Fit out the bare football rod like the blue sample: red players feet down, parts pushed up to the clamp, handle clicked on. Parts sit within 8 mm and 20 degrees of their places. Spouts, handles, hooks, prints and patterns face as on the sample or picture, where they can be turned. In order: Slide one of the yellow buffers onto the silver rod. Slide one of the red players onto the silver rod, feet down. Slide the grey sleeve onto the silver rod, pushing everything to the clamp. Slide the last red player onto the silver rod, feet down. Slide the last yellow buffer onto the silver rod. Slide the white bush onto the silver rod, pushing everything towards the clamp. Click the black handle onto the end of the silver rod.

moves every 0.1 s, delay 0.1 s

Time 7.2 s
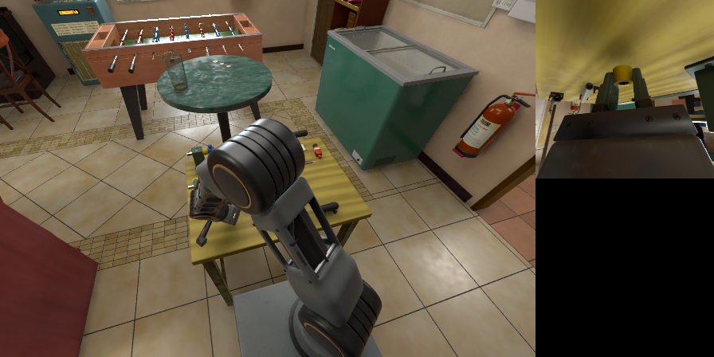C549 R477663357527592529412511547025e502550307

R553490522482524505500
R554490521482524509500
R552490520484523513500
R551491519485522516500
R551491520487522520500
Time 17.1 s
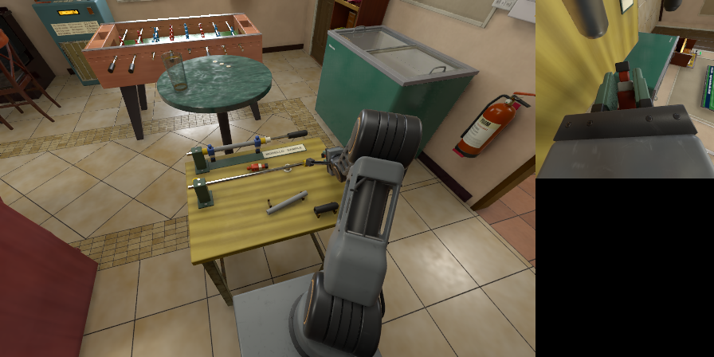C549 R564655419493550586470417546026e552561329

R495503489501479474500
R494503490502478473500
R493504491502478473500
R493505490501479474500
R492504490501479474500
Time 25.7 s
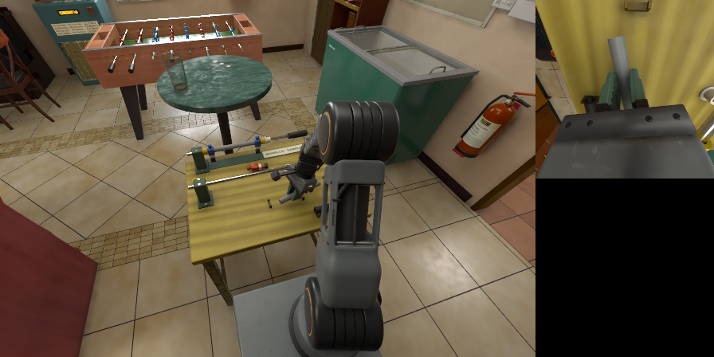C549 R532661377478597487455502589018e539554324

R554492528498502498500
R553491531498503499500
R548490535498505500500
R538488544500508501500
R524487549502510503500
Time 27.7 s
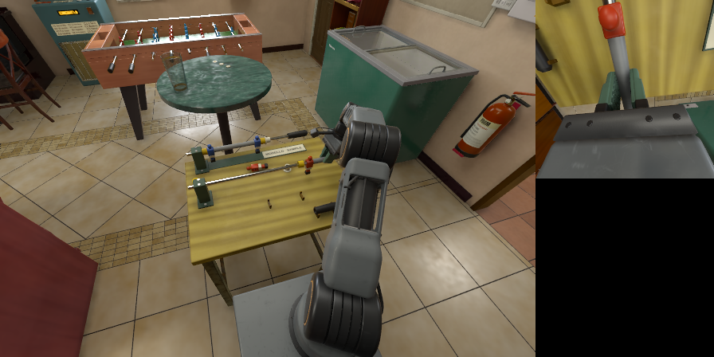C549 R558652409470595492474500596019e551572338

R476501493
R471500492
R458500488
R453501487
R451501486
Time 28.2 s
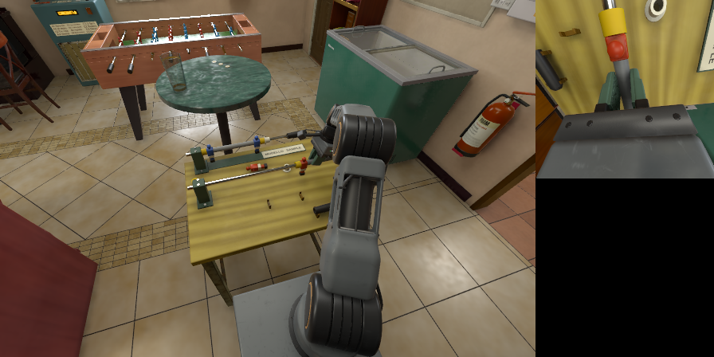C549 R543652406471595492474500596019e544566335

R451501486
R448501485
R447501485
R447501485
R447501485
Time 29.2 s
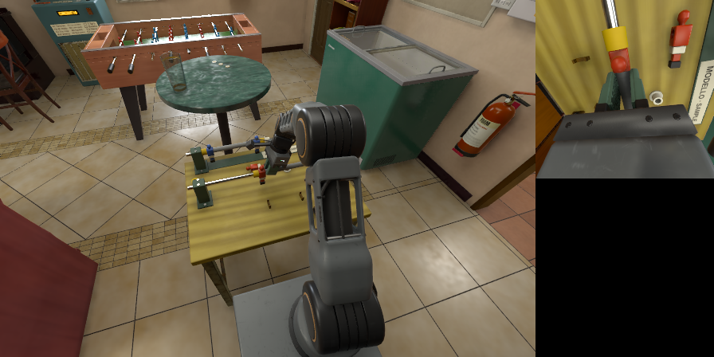C549 R500652393472596492474500596019e524557327

R448501485
R448501485
R451501486
R458501488
R465501490
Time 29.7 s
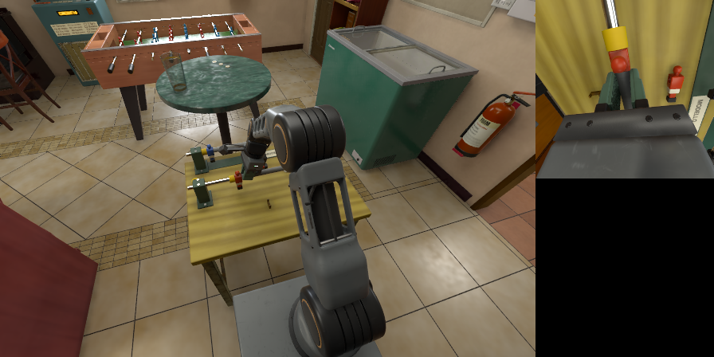C549 R480652388471596492473500596019e516557325

R471501492
R475501493
R478501494
R480501495
R484501496
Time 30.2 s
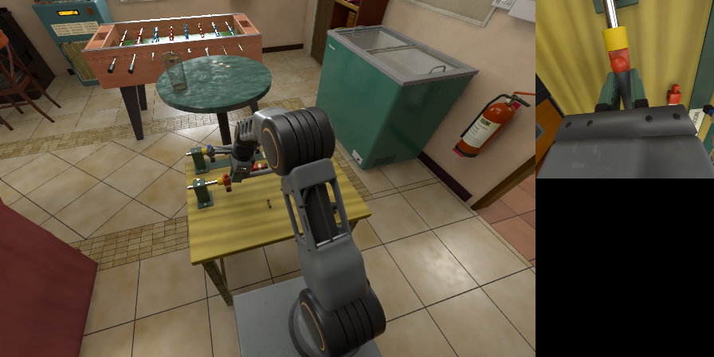C549 R471652386471595492473500596019e512558324

hold
hold
hold
R495501499500500502515
R499501500
R499501500
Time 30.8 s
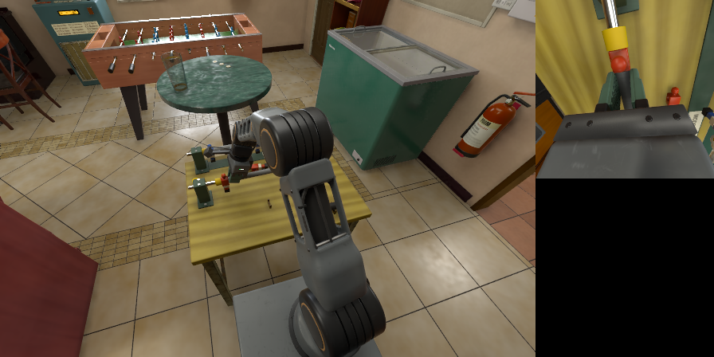C549 R471652386471595492473500596019e513557324

hold
R500500501
R502500501
R502500501
hold
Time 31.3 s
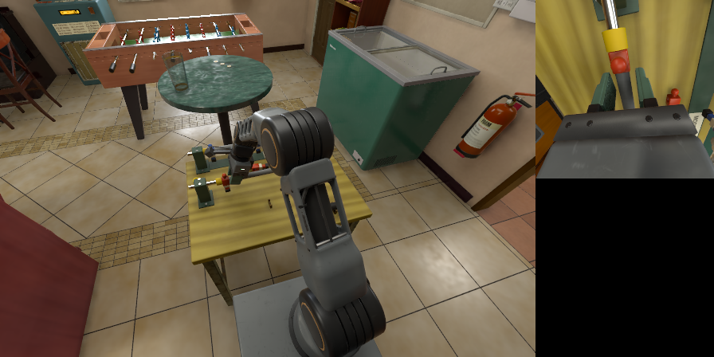C549 R472652386469595492473500596034e513558324

hold
R499500499
hold
R499500499
R499500500
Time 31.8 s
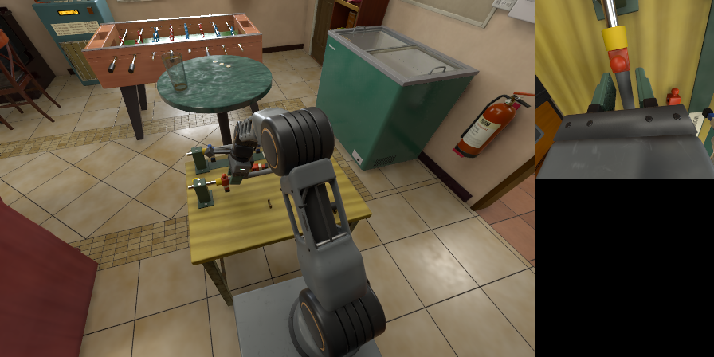C549 R471652386469595492473500596034e513557324

R500500500500500500467
R501500500
R502499500
hold
hold
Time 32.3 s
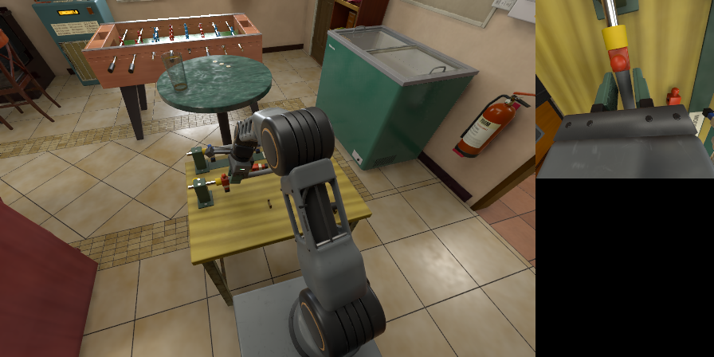C549 R472652386469595492473500596019e513557324

hold
R497501499
R491501497
R485501496
R478501494
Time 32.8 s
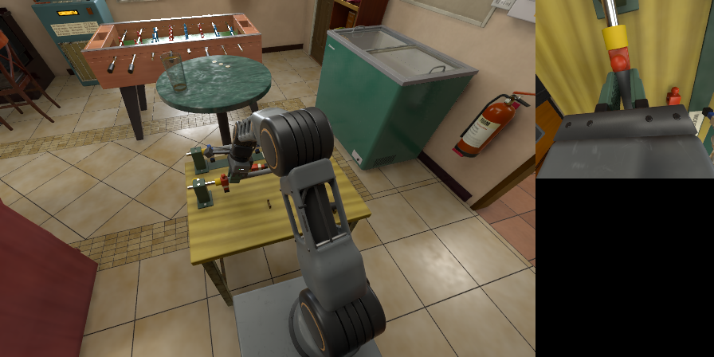C549 R470652385471595492473500596019e511558324

R474501493
R474501492
R476501493
R479500494
R483500495
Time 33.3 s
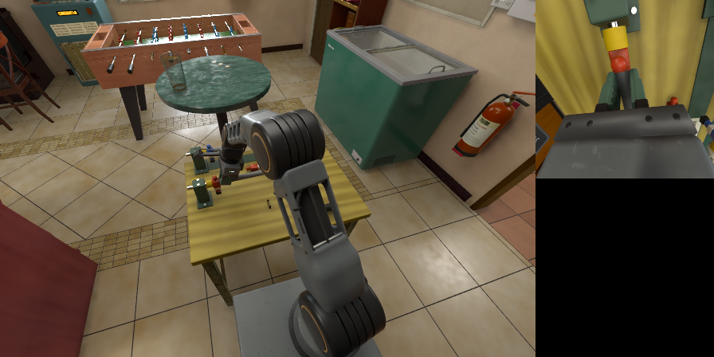C549 R462652383471595492473500596019e508558323

hold
hold
R493501498499500502515
R498501499
R499500500
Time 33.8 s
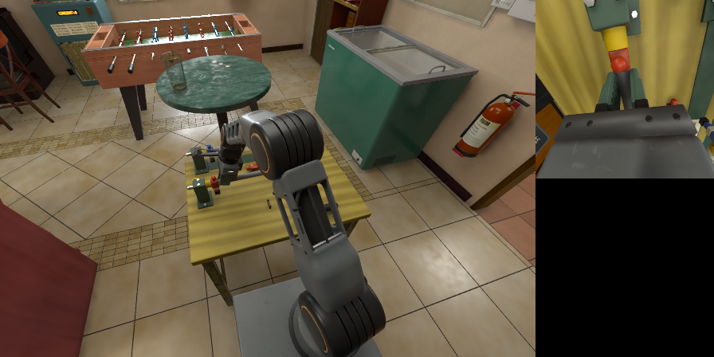C549 R463652383471595492473500596019e509558323

R499500499
R499500499
R500501500500500501500
hold
R501500501
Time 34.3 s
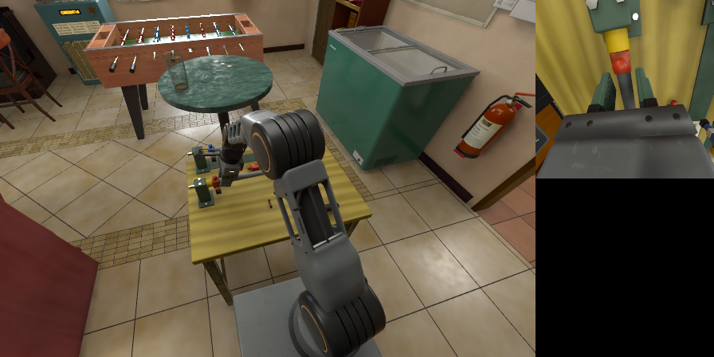C549 R463652383469595492473500596034e509558323

hold
hold
hold
R502492500
R505484502500500499515
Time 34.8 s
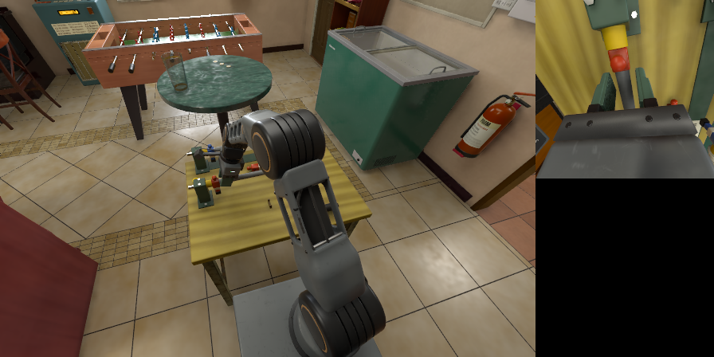C549 R464651383469595491473500596034e510558323

R509483506501500496500
R513486514502500492500
R524492528504500485500
R535498540506501478500
R541509546506503472500
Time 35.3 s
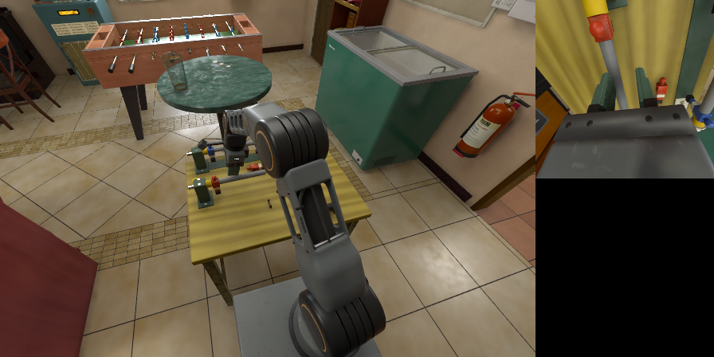C549 R475645395491600497474500597034e510560326

R542518546507504468500
R539525544507504468500
R535527539507504471500
R526524529507503478500
R516517518506502485500
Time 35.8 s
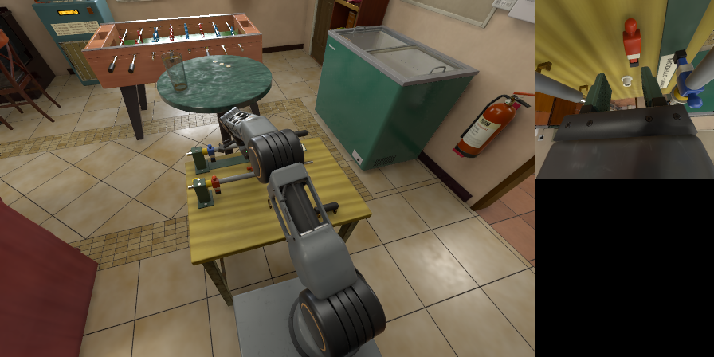C549 R494657416542590507482501598049e505582339

R508508508503501491500
hold
hold
hold
hold
hold
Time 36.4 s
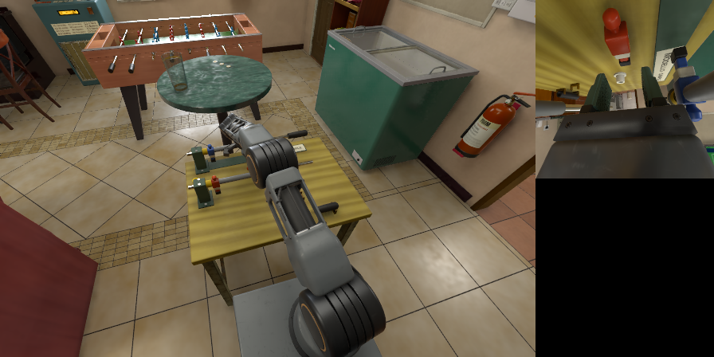C549 R496659418549587508483500598049e504586341

hold
R500509500
R500517501
R500520501
R500519500500500500460
R500515500500500500460
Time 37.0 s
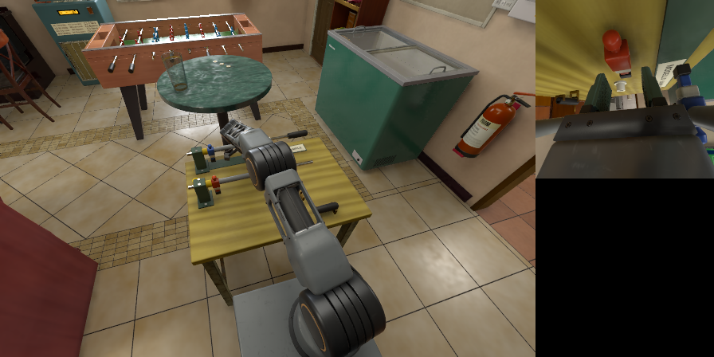C549 R496666418549587508483500599049e503591342

R500510500500500500460
R500505500
R500502500500500500460
R500500500500500500464
hold
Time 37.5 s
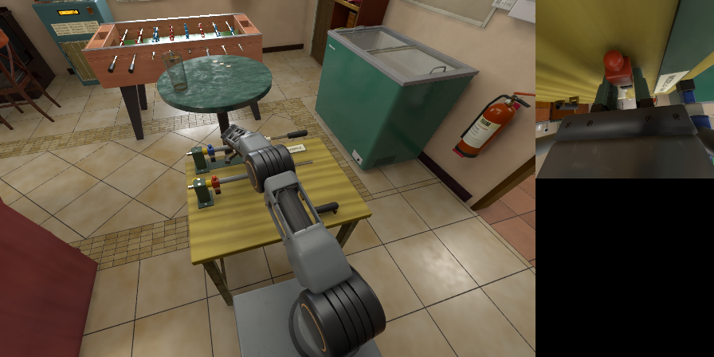C549 R496669418549587508483500598026e503593343

hold
hold
R501493500500499502500
R504487500500499506500
R517482502500499515500
R532479504500499524500
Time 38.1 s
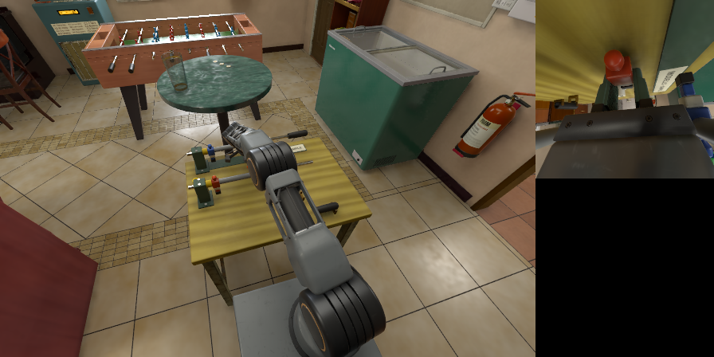C549 R498666418543590509481499598026e507585342

R545476506504502530500
R552477508508506532500
R555479508511510531500
R554482507513514529500
R551486504514518527500
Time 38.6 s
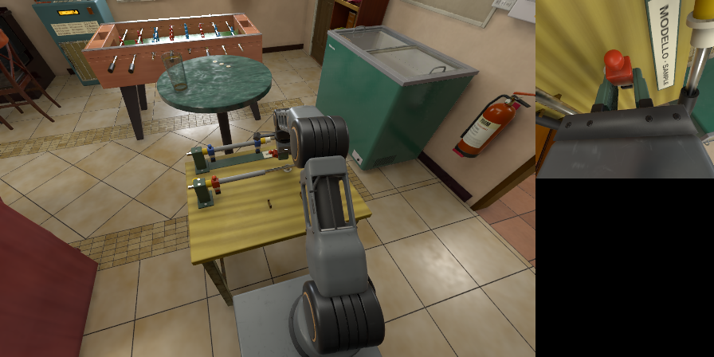C549 R524654422491597522498478598026e533565335

R548491502514521525500
R542496499512523523500
R538500496510525522500
R531503493508525522500
R525506490507525523500
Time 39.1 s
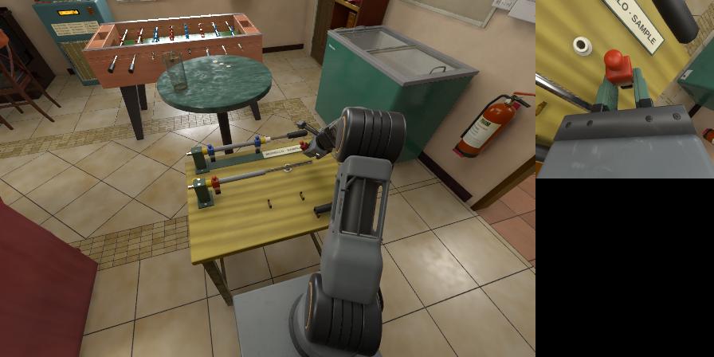C549 R548651421467578553550467580026e549560329

R518509487506525523500
R513511484506525523500
R508513482506525522500
R504513481505524520500
R498509484504520515500
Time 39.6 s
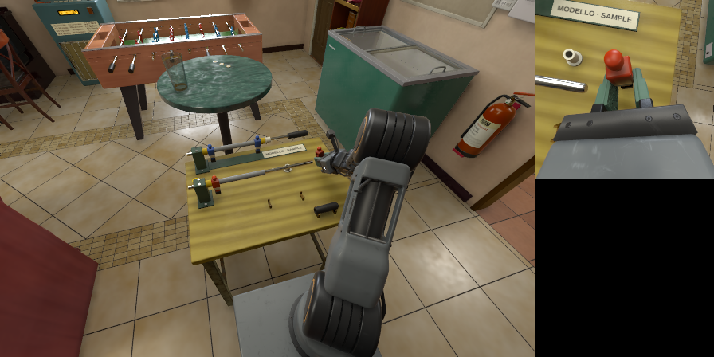C549 R556657412469557576589490544026e553560327

R495505489503514509500
R495503495502507504500
R497501499501502502500
hold
hold
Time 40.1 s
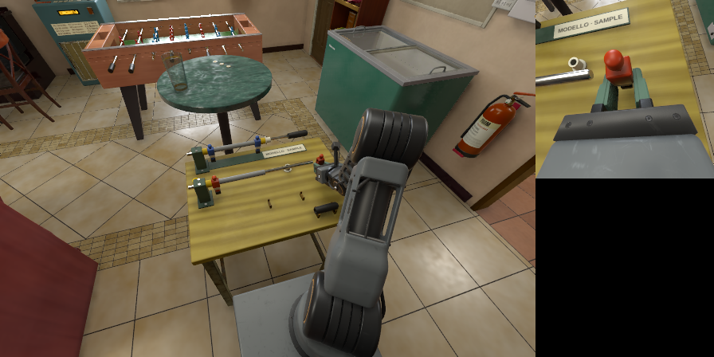C549 R554659408476550583596500527026e552560328

hold
hold
R500500500500501500500
hold
hold
hold
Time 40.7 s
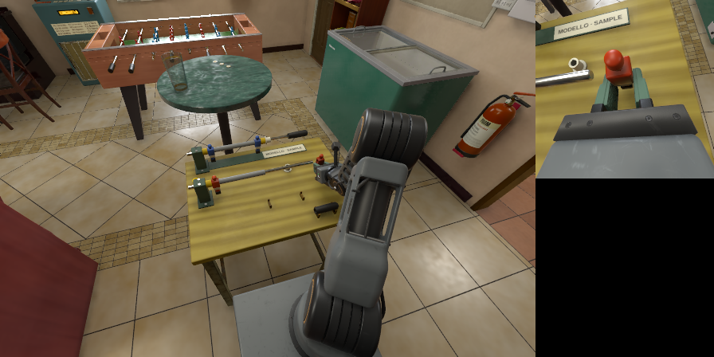C549 R554659408477550583596500527026e552560328

R497499499
R493499498
R491500498
R490500498
R489499498
R489499497
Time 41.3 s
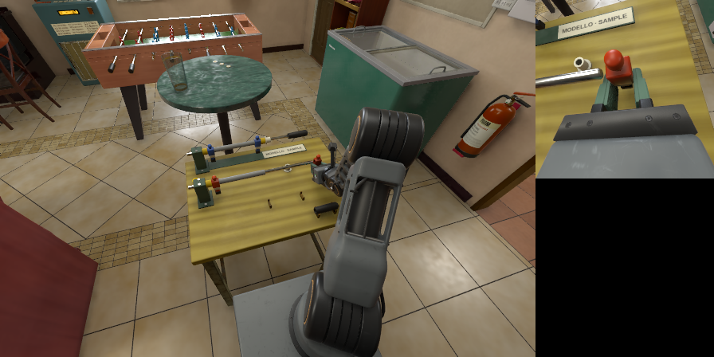C549 R550659407477550583596500527026e549559328

R487500496
R485500496
R482500495
R483500495500499499511
hold
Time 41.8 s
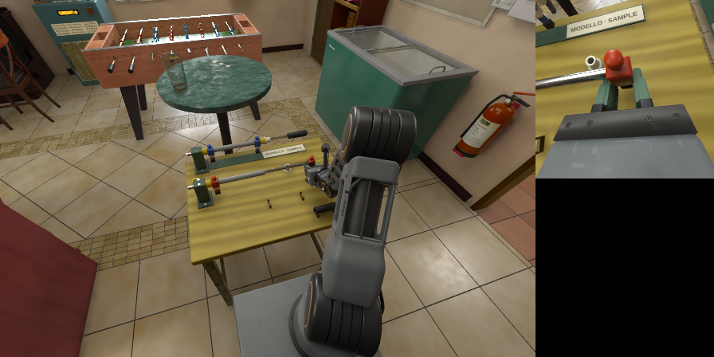C549 R543659405477550583597501526026e545558327

R497500499
R501500501500499500500
hold
hold
hold
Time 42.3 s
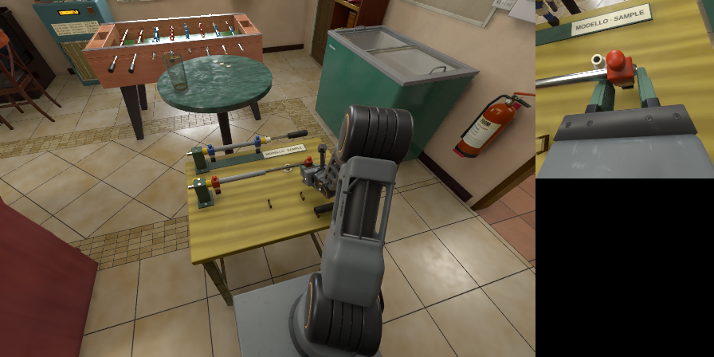C549 R542659405477551583596500527037e545558327

hold
hold
R502496493
R504491485500500500511
R503485479498497499500
R497481477495494498500
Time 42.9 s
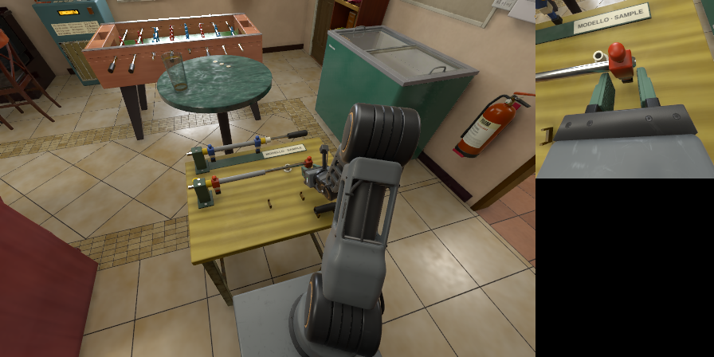C549 R543655399475552582596500529037e546553322

R483476480493487494500
R468473485492479489500
R457474492493474484500
R451477498496473482500
R448481504499472481500
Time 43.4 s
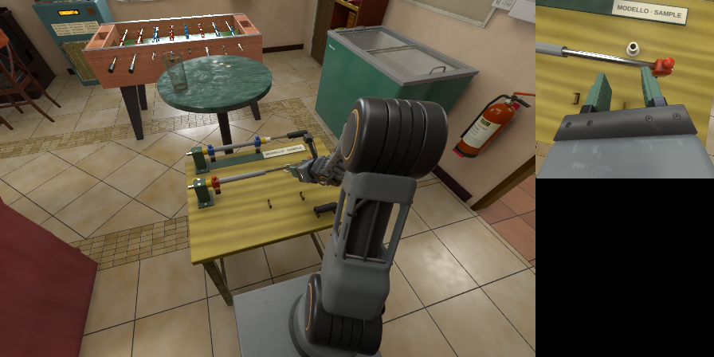C549 R525642393462568563577486562048e538543308

R447485506501472481500
R445490508502471482500
R444494509503471483500
R443499510503471483500
R442502510503471483500
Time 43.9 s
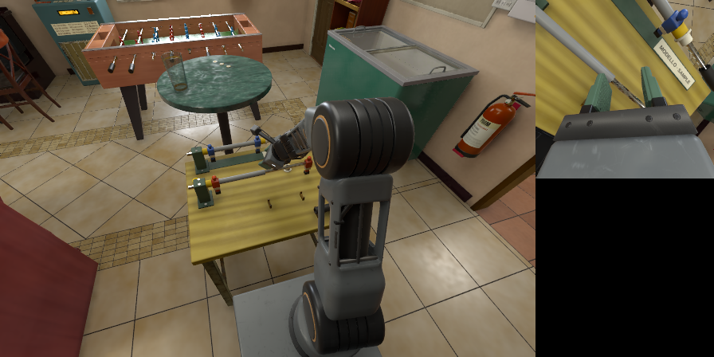C549 R495637398459580544525464590048e527545310

R442506509502471483500
R443508508502471482500
R445512507501472480500
R446514505501474479500
R448517503502476477500
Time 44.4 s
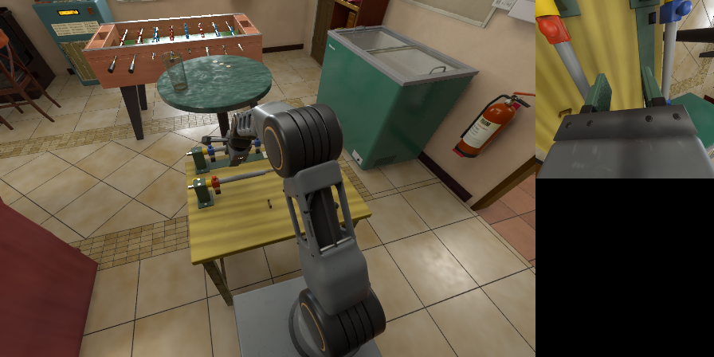C549 R464643402472592526464465586048e510556322

R449518501503478475500
R452519500504481473500
R456520498506485472500
R462520496508489472500
R467520495510492474500
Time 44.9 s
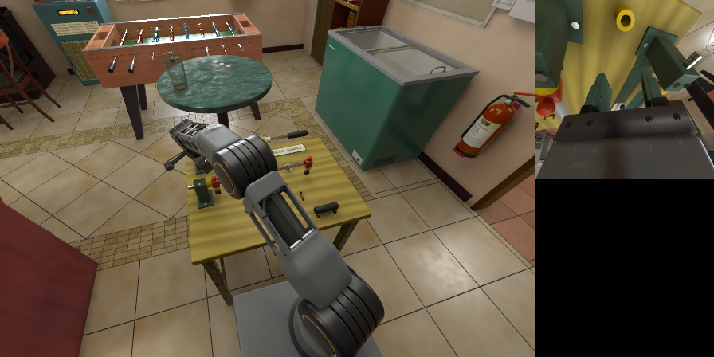C549 R438654401513595530425489566048e486581326

R480515497509496481500
R491511498506499488500
R497505500503500494500
hold
R500500501
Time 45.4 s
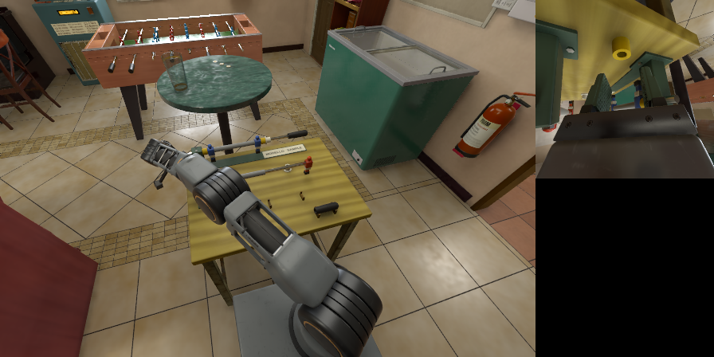C549 R432659400531587539422500563048e477595325

R501500501500500500500
hold
hold
hold
R500508500
R500516500
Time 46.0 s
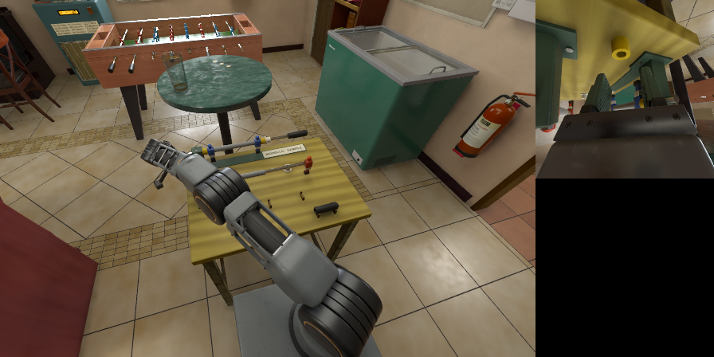C549 R432659400531587539422500563048e477596325

R499520500
R499519500500500500460
R500514500500500500460
R501510500500500500460
R500504500500500500460
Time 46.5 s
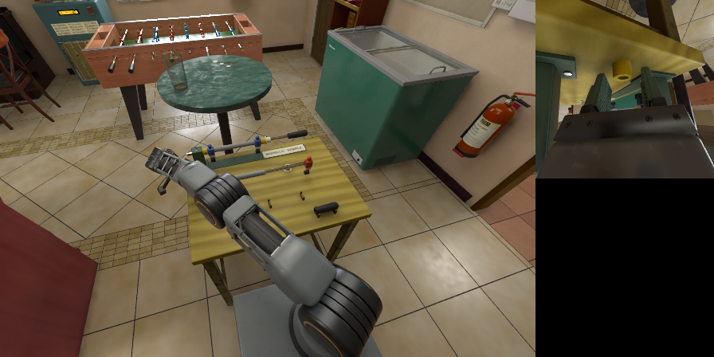C549 R432668400531587539422500563041e477601326

R500502500500500500464
hold
hold
hold
hold
R501494500499501501500
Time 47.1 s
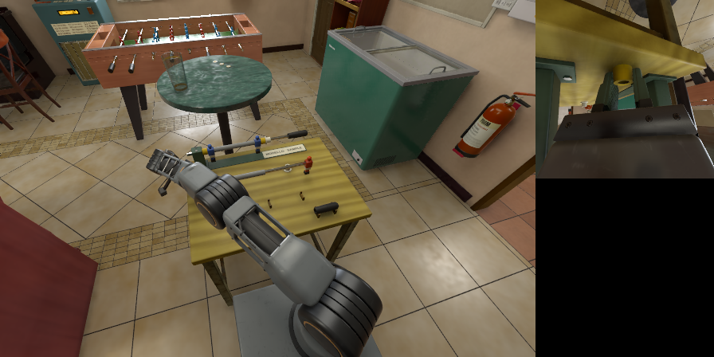C549 R432669400531587539422500563025e476602326

R504486501497502503500
R516479508492505506500
R530477515487509510500
R543478519485511512500
R550479520484512513500
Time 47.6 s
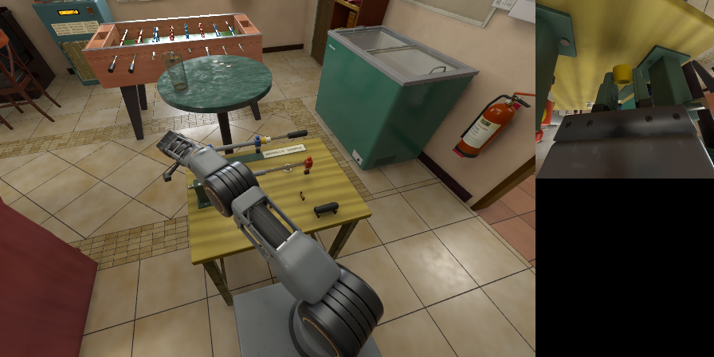C549 R445659406522595520430501572025e486592332

R553481519485512513500
R555483518486511514500
R556484517488510514500
R556486515489510515500
R557488514490510516500
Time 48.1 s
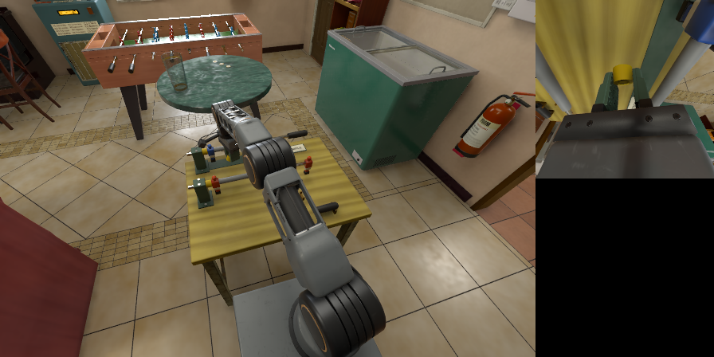C549 R474650415496600493446504584025e507584341

R558489513491509517500
R558491512493508517500
R558493510495508518500
R558494508496507518500
R559496506498506519500
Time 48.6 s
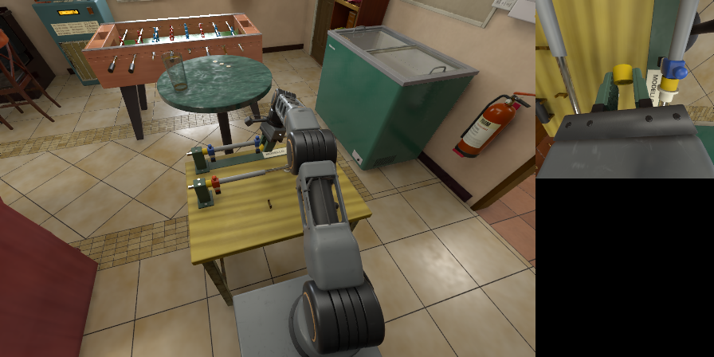C549 R506645421461591485459498591025e530583346

R559499503499506519500
R559501500501505520500
R559504496503504520500
R558508491504503520500
R553514483505501522500
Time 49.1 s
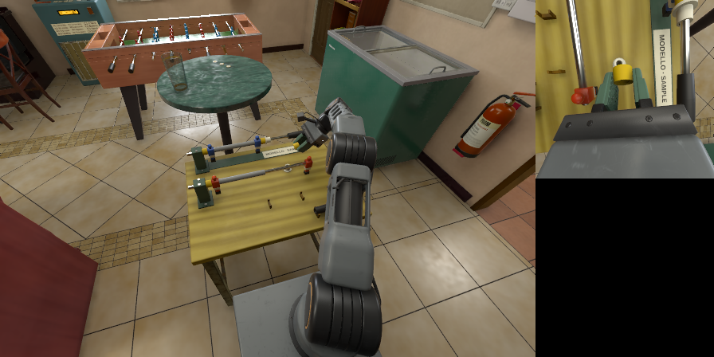C549 R539646420429570492471481594025e553587345

R545518477505499522500
R528516477505498518500
R511512480504497513500
R501506488502497506500
R500503496500498502500
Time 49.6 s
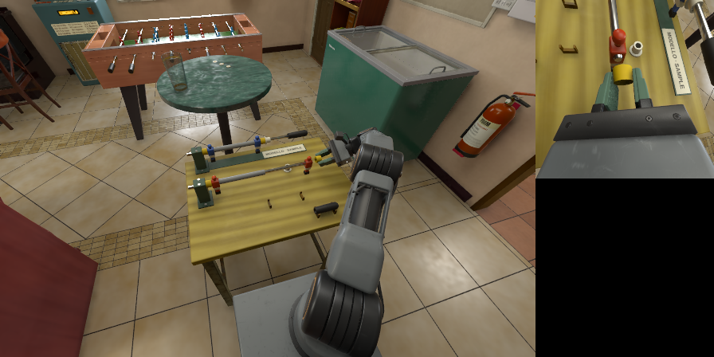C549 R552653409412547494476466591025e565592343

hold
hold
hold
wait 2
R496500499
R493500498
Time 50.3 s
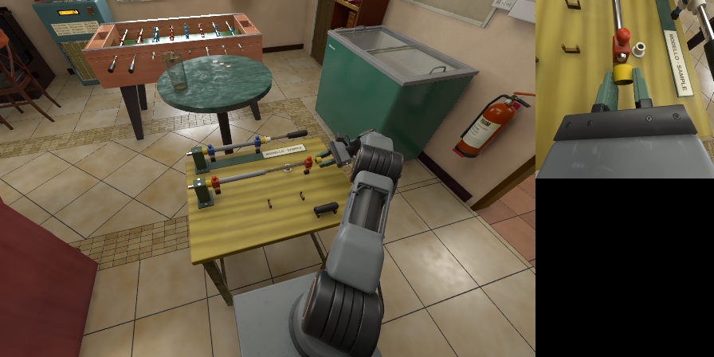C549 R552654409412547493475466591025e564593343

R491500497
R491500497
R489500497
R488500497
R484500495
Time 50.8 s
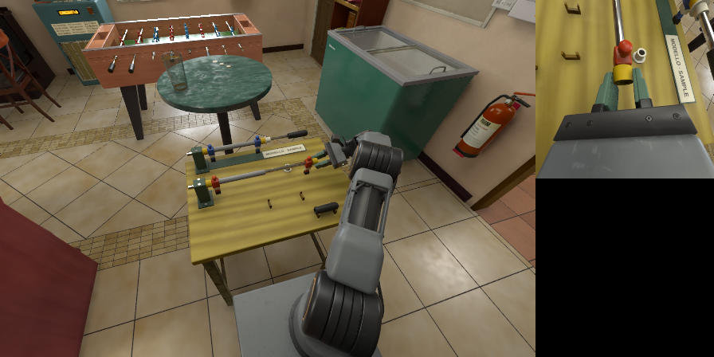C549 R547654408412547494475466591025e562589342

R476500493500499500500
R473500492
R476500493500498500514
R482501495
hold
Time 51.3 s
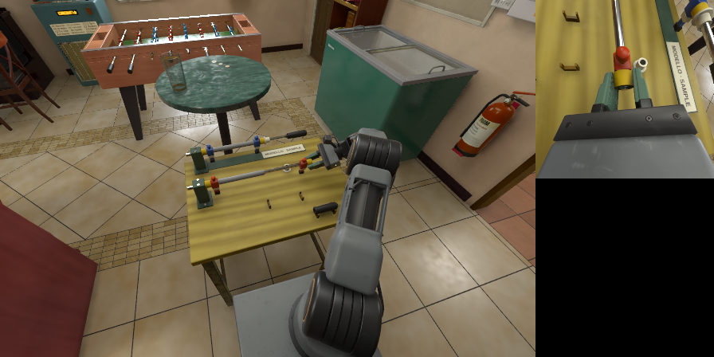C549 R540654406412548494475466591026e558584342

R496500499
R504500500
R504500500500501500500
hold
hold
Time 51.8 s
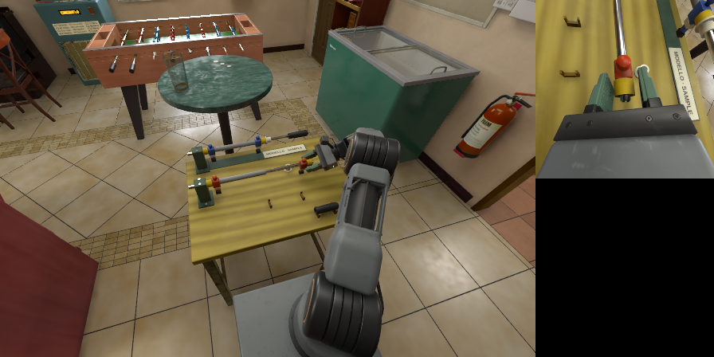C549 R539654405412547494475466591040e558583342

hold
hold
hold
R499500500
R500499500
R506496501
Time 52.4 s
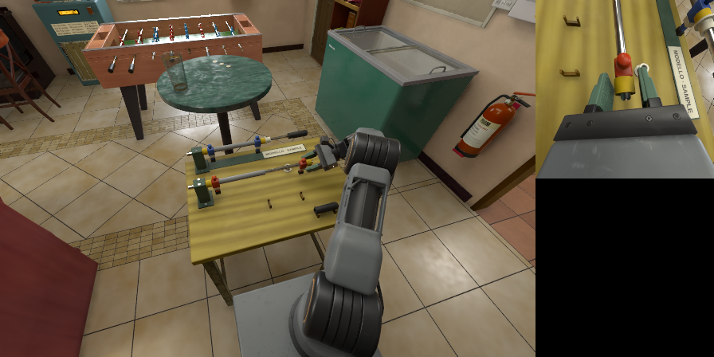C549 R538654405412547494475466591040e558583342

R514492502500500499505
R521489504498504492500
R523486508496507483500
R517486511495509476500
R508489515495511471500
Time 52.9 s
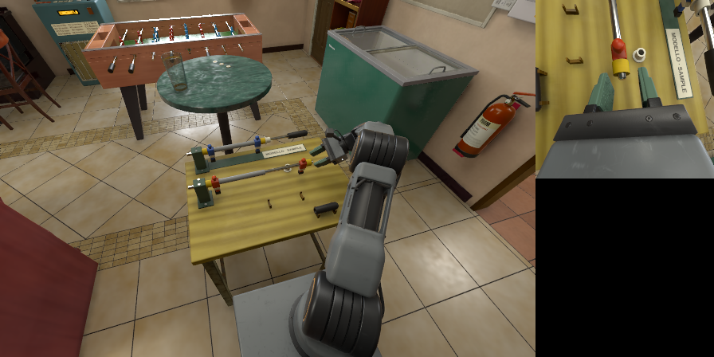C549 R548648408425566498477476594045e558577339

R500491517495512469500
R495493518495512469500
R490497518496512469500
R485501517496513470500
R479506513496514470500
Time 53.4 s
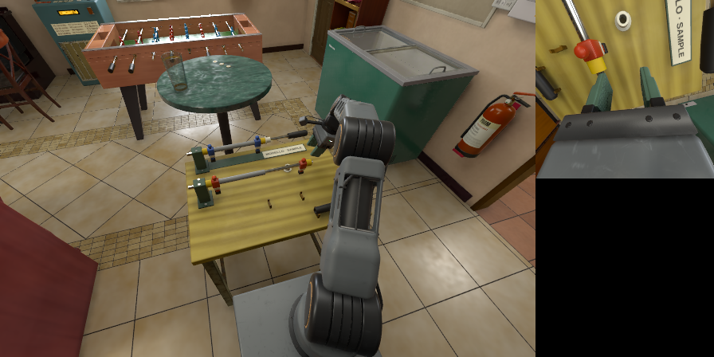C549 R545645418473596502492495600045e544570338

R475511509495514470500
R473516502495513470500
R473520497495513470500
R475520492495512471500
R478519489496511473500
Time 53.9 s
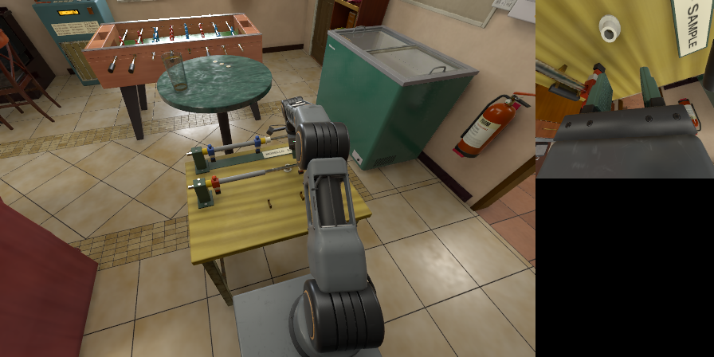C549 R531654419528596492516503599045e526578343

R486513490498509479500
R493507494500506487500
R498503497500503494500
R500501499
R501500500500500499500
